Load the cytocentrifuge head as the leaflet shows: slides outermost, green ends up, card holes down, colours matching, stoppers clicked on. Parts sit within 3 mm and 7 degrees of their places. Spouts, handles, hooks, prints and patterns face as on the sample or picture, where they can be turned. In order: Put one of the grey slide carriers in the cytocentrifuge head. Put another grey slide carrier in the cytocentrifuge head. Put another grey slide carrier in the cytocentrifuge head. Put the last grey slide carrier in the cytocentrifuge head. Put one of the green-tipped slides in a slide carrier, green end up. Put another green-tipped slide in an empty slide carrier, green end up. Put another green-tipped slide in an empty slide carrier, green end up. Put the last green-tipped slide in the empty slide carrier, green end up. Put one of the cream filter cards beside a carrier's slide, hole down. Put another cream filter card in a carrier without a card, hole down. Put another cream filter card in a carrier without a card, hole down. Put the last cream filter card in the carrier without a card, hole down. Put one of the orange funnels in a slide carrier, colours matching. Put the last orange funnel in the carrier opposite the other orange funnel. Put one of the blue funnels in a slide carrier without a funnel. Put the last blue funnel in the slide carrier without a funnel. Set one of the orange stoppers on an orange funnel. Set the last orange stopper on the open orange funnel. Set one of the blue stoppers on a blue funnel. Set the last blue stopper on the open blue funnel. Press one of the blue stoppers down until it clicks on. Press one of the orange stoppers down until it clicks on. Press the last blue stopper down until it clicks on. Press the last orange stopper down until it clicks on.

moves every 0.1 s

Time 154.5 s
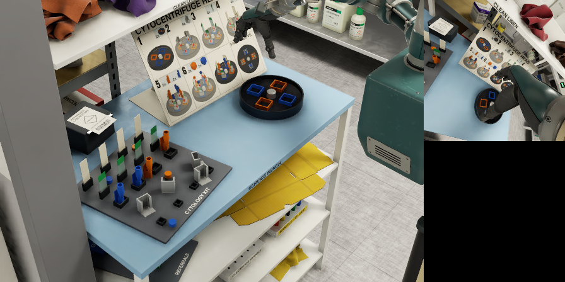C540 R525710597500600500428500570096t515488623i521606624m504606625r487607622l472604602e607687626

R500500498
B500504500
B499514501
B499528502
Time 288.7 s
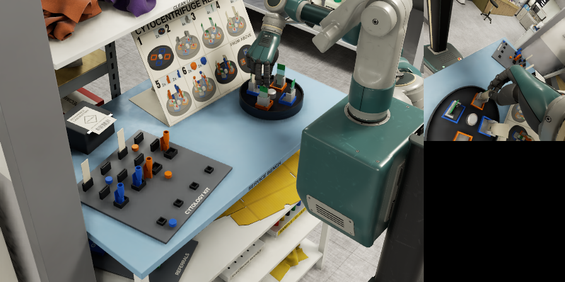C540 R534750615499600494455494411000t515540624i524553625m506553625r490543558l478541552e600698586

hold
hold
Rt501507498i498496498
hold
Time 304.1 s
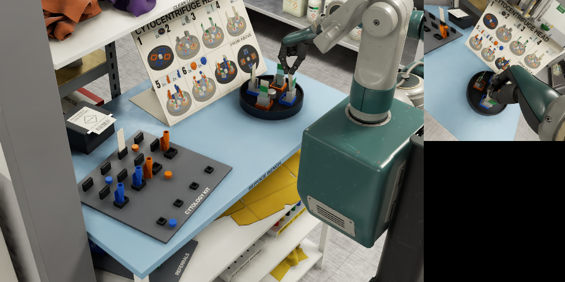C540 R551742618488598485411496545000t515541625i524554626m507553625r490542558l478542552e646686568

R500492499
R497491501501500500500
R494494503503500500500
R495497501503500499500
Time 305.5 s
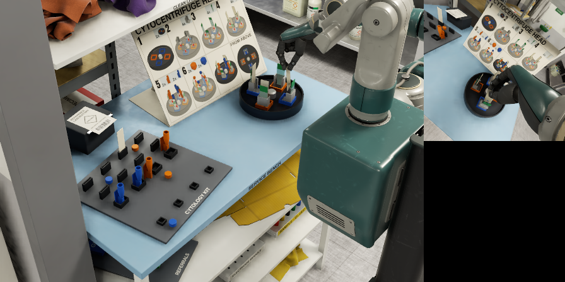C540 R550739619489599487411496545000t515541625i524554626m507553625r490542558l478542552e645686569

R504501495
R505502495
R503503496
R501504497
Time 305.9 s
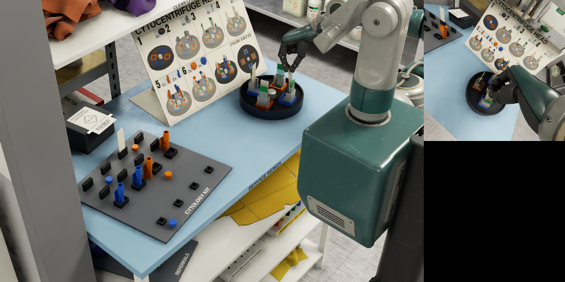C540 R551740618489598486410496544000t515541625i524554626m507553625r490542558l478542552e646686568

R499504498500499501500
R499504498499499501500t501508497
R501503500498500501500
R502503502496501502500
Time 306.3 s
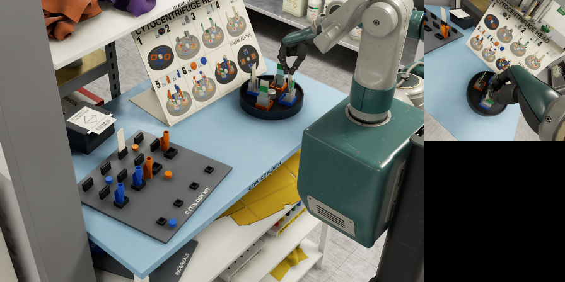C540 R551742618488598485410496544000t515541625i524554626m507553625r490542558l478542552e646686568

R503503503496500503500
R502503503495500503500
R503503503495500502500
R503504503495500502500
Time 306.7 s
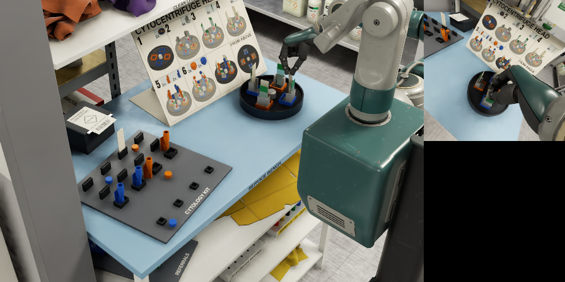C540 R552743619485597479410495544000t515541624i524554626m507553625r490542558l478542552e645687569

R503505503495500503500
R502505503495500503500
R502504503495500503500
R501504502496500502500
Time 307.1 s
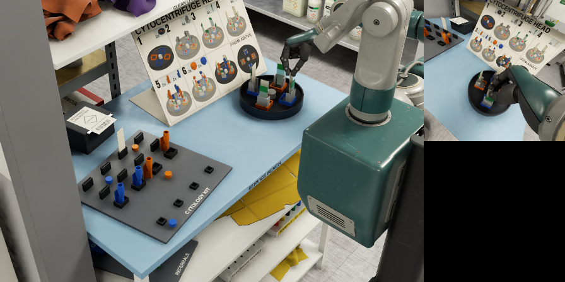C540 R553745621481594471410495544000t515541624i524554626m507553625r490542558l478542552e643687570

R502504502496500502500
R502505501497500502500
R501505500
R500505499
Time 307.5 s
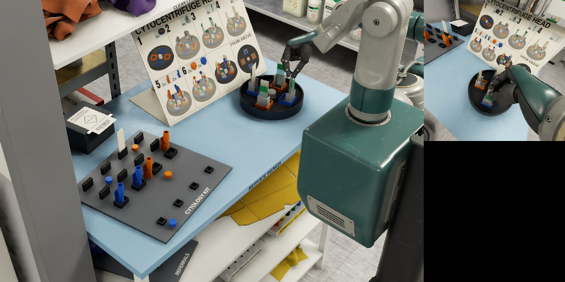C540 R554748622479592467411495545000t515541624i524554626m507553625r490542558l478542552e642688571

R499504498
hold
hold
hold
Rt500504499i500498499m500498499
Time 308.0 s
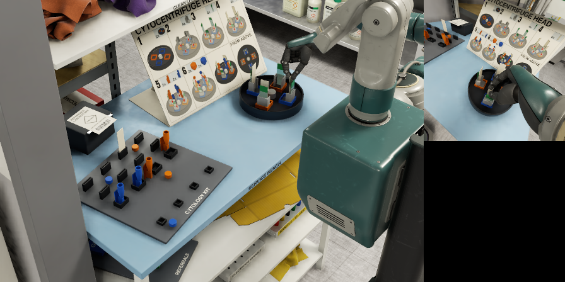C540 R553749622479592467411495545000t515541624i524554626m507553625r490542558l478542552e642688571

Rt500501500i500499500m500499500
Rt500499500i500501500m500501500
Rt500499500i500502500m500502500
Rt500498500i500503500m500503500
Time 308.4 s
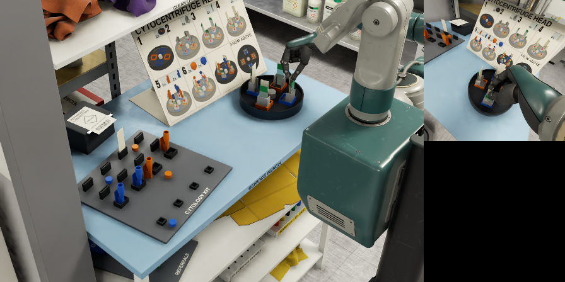C540 R553749622479592467411495545001t515539625i524555626m507555625r490542558l478542552e642688571

Rt500497500i500503500m500503500
Rt500494500i500505500m500505500r500500502l500499502
Ri500503500r501498503l500498503
Rr500499506l500499502
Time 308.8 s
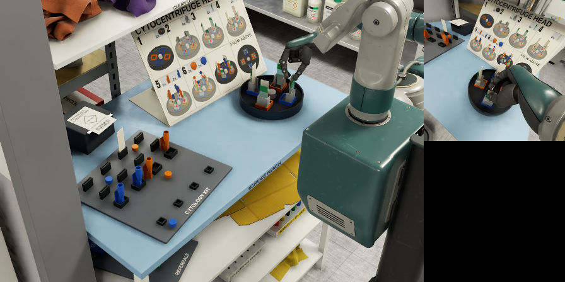C540 R553749622479592467411495545010t515534625i524560626m507560625r490541559l478541554e642688571

Rl501498503
Rr500500504l501499503
R500497498l501499503
R500491498r500500502
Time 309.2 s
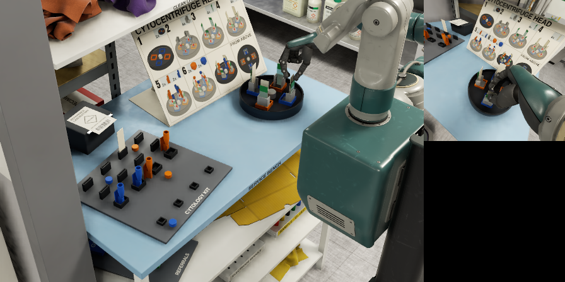C540 R553749622479592467411495545012t515533625i524560626m507560625r490540565l479539558e642688571

R500480499l500500502
R492475495
R477478487502501499500
R461487479503501498500
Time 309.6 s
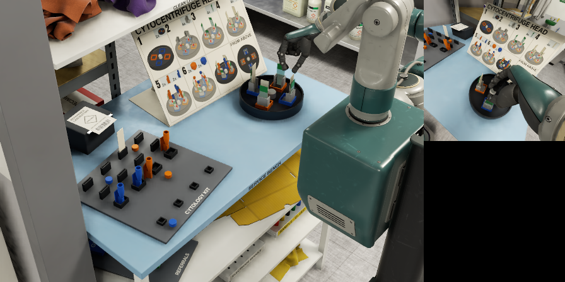C540 R550741620479592468411495545012t515533625i524560626m507560625r490540566l479539560e642687571

R450493474504501497500
R446497473504501498500
R446499472504501498500e475499516
R447500472504501498500e470497516
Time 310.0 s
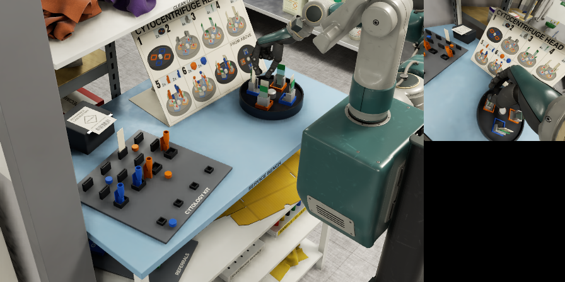C540 R530740611482595473411496546012t515533625i524560626m507560625r490540566l479539560e634688576

R447500472505502498500
R447501471505502498500
R447501471504502498500
R447501472504501497500
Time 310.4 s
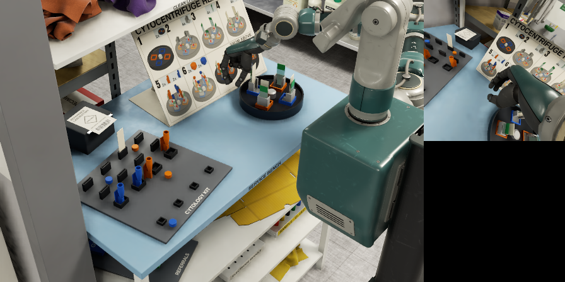C540 R509740600485597480412496547012t515533625i524560626m507560625r490540566l479539560e619687583

R447501472504501497500e451497512
R447501472504501498500e448496509
R447501472504502498500e446496506
R447501471504502498500
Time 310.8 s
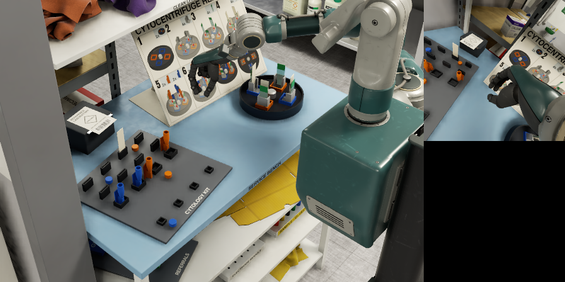C540 R488741590488598485413497548012t515533625i524560626m507560625r490540566l479539560e598686587

R447500472505501498500
R448501471505501498500
R448501472504501498500
R447501471504501498500e440499486
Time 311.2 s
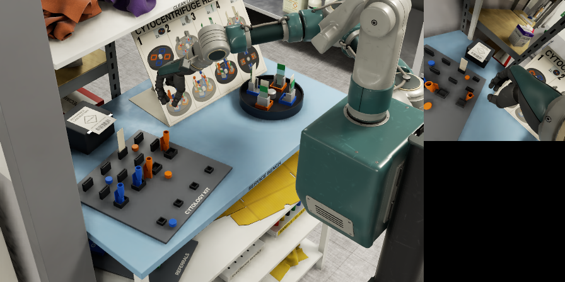C540 R466742579491599491413497550012t515533625i524560626m507560625r490540566l479539560e574686585

R447502472504501497500e440496480
R448503472505502497500
R450504473505502498500
R457506476504501498500
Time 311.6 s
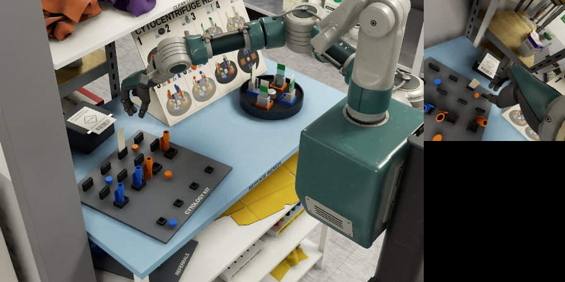C540 R445743569495600497414497551012t515533625i524560626m507560625r490540566l479539560e550685576

R467509481503501499500
R480510488
R491509494501500500500
R498506499
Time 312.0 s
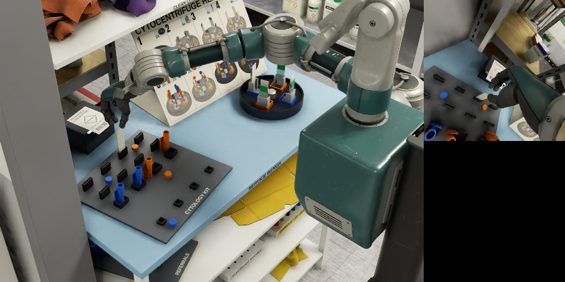C540 R435747564497600500414497552012t515533625i524560626m507560625r490540566l479539560e540688569

R501504499
R501503499
hold
R500500498
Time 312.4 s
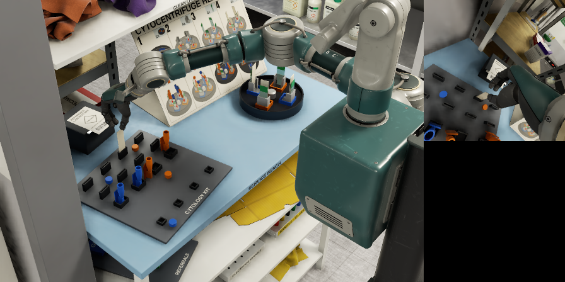C540 R436748565497600500414497552012t515533625i524560626m507560625r490540566l479539560e540689569

hold
hold
hold
R501507498t500506500i500494500m499495500e500500499
R502515498501500501500
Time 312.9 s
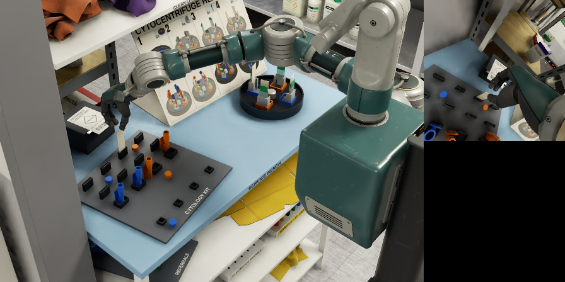C540 R436749564497600500414497552010t515534625i524559626m507559626r490540566l479539560e540689569

R501516497t500507500i500493500m500494500
R501511498t500506499i500494499m500495499
R500504499t500503499i499497499m500499499
Rt501506498i499497499m500499499r500500499l500500499
